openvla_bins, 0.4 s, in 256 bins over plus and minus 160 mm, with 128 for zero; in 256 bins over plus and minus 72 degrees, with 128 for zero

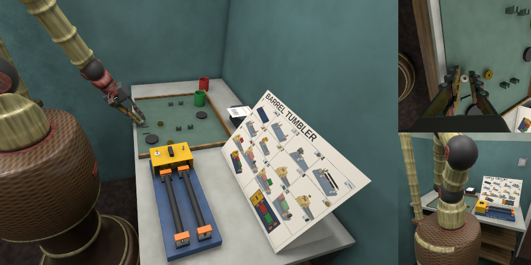R -271 -65 962, 45 61 66, 85 -51 -11, 17. Base. Camera 604, 4 -78 -62

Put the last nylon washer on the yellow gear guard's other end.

137 126 117 127 132 130 26 128 128 128
